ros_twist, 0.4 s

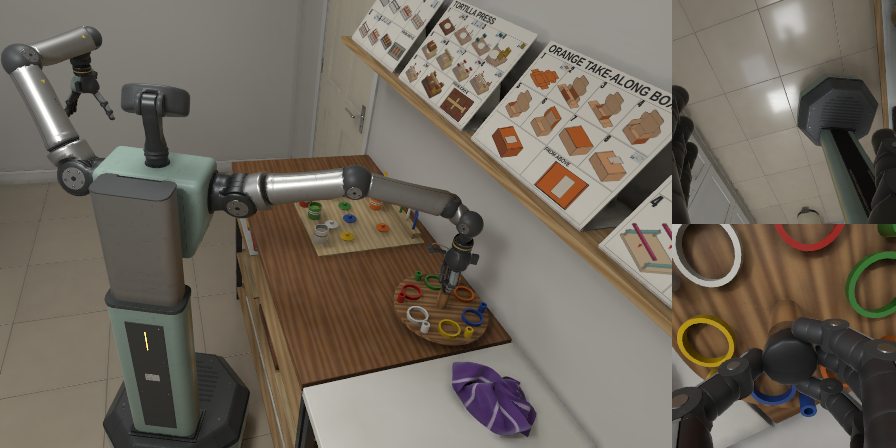R 4 -907 135, 0 0 -100, 99 -15 0, 32, tips 0 -21 144, 23 15 145, 0 29 147, -23 14 144. L 490 412 319, 0 0 -100, 0 -100 0, 126, tips 0 76 145, 23 -74 147, 0 -74 147, -23 -74 147. Base. Camera -1114 -498 1104, 81 -2 -58, 6 -99 12

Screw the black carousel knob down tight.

right_twist: {linear: {x: 0.003, y: 0.000, z: 0.000}, angular: {x: 0.00, y: 0.00, z: -0.09}}
right_gripper: {position: 0.018}
right_thumb: {thumb_x: 0.000, thumb_y: 0.000, thumb_z: 0.000}
right_index: {index_x: 0.000, index_y: 0.000, index_z: 0.000}
right_middle: {middle_x: 0.000, middle_y: 0.000, middle_z: 0.000}
right_ring: {ring_x: 0.000, ring_y: 0.000, ring_z: 0.000}
left_twist: {linear: {x: 0.000, y: 0.000, z: 0.000}, angular: {x: 0.00, y: 0.00, z: 0.00}}
left_gripper: {position: 0.126}
left_thumb: {thumb_x: 0.000, thumb_y: 0.000, thumb_z: 0.000}
left_index: {index_x: 0.000, index_y: 0.000, index_z: 0.000}
left_middle: {middle_x: 0.000, middle_y: 0.000, middle_z: 0.000}
left_ring: {ring_x: 0.000, ring_y: 0.000, ring_z: 0.000}
cmd_vel: {linear: {x: 0.000, y: 0.000}, angular: {z: 0.000}}
